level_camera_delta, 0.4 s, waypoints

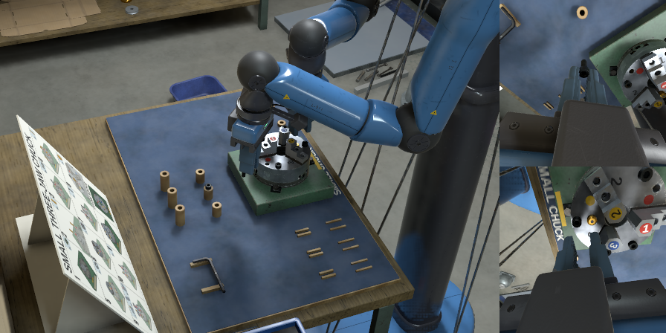R 147 1110 1392, 0 100 1, -90 0 -43, 20. L 38 1083 1233, -4 100 1, 41 1 91, 11. Base. Camera 1250, 2 66 75, 100 -4 0

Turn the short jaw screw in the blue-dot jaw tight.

R484500526499500500500 L500499500500501500489 B500500500
